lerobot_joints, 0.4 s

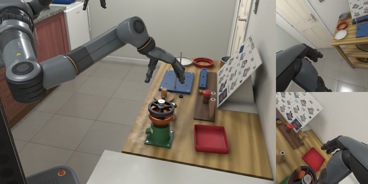R joints -16 76 17 123 51 -71 49, 504 -474 271, 5 -1 -100, 92 -38 5, 96, tips 17 -13 122, 29 106 123, 6 107 125, -18 107 121. L joints 25 64 1 129 60 -98 40, 525 303 375, 0 0 -100, -100 0 0, 96, tips 17 13 122, 29 -106 123, 6 -107 125, -18 -107 121. Torso joints 754. Camera 27 -1182 705, 40 77 -50, 88 -47 -1
{"right_j1.pos": -16.1, "right_j2.pos": 76.2, "right_j3.pos": 17.5, "right_j4.pos": 123.3, "right_j5.pos": 51.0, "right_j6.pos": -70.7, "right_j7.pos": 49.5, "right_grip.pos": 100, "right_thumb_x.pos": 16.9, "right_thumb_y.pos": -12.8, "right_thumb_z.pos": 121.9, "right_index_x.pos": 29.1, "right_index_y.pos": 106.0, "right_index_z.pos": 123.5, "right_middle_x.pos": 5.6, "right_middle_y.pos": 107.0, "right_middle_z.pos": 124.6, "right_ring_x.pos": -18.0, "right_ring_y.pos": 106.9, "right_ring_z.pos": 121.1, "left_j1.pos": 25.1, "left_j2.pos": 63.8, "left_j3.pos": 1.4, "left_j4.pos": 129.0, "left_j5.pos": 59.8, "left_j6.pos": -98.4, "left_j7.pos": 40.4, "left_grip.pos": 100, "left_thumb_x.pos": 16.8, "left_thumb_y.pos": 12.6, "left_thumb_z.pos": 122.0, "left_index_x.pos": 29.1, "left_index_y.pos": -106.0, "left_index_z.pos": 123.5, "left_middle_x.pos": 5.6, "left_middle_y.pos": -106.9, "left_middle_z.pos": 124.6, "left_ring_x.pos": -18.0, "left_ring_y.pos": -107.0, "left_ring_z.pos": 121.0, "t1.pos": 754.3}

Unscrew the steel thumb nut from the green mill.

{"right_j1.pos": -16.3, "right_j2.pos": 76.3, "right_j3.pos": 18.2, "right_j4.pos": 123.3, "right_j5.pos": 53.0, "right_j6.pos": -73.2, "right_j7.pos": 50.1, "right_grip.pos": 100, "right_thumb_x.pos": 16.8, "right_thumb_y.pos": -12.7, "right_thumb_z.pos": 121.9, "right_index_x.pos": 29.1, "right_index_y.pos": 105.9, "right_index_z.pos": 123.5, "right_middle_x.pos": 5.6, "right_middle_y.pos": 107.0, "right_middle_z.pos": 124.6, "right_ring_x.pos": -18.0, "right_ring_y.pos": 106.8, "right_ring_z.pos": 121.1, "left_j1.pos": 25.1, "left_j2.pos": 63.8, "left_j3.pos": 1.4, "left_j4.pos": 129.0, "left_j5.pos": 59.8, "left_j6.pos": -98.4, "left_j7.pos": 40.4, "left_grip.pos": 100, "left_thumb_x.pos": 16.8, "left_thumb_y.pos": 12.6, "left_thumb_z.pos": 122.0, "left_index_x.pos": 29.1, "left_index_y.pos": -106.0, "left_index_z.pos": 123.5, "left_middle_x.pos": 5.6, "left_middle_y.pos": -106.9, "left_middle_z.pos": 124.6, "left_ring_x.pos": -18.0, "left_ring_y.pos": -107.0, "left_ring_z.pos": 121.0, "t1.pos": 754.2}
